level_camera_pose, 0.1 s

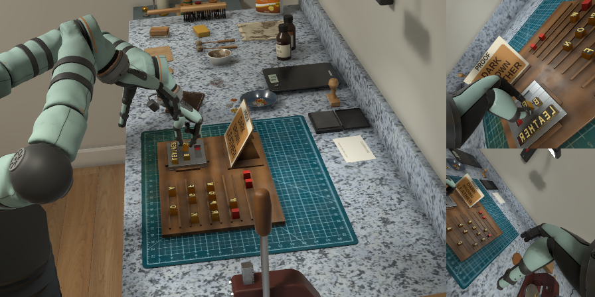R -181 626 1247, 0 100 0, 96 0 27, 81, tips 13 -10 103, 18 89 104, 3 90 105. L -149 886 1616, -21 98 -2, -97 -21 -10, 4, tips 12 -27 104, 13 -50 105, 6 -37 53. Base. Camera 952, -3 49 87, 100 6 0
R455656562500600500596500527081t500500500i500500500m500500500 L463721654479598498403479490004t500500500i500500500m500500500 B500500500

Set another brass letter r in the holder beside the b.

L463724654479598499403479489000t502486496i503513495
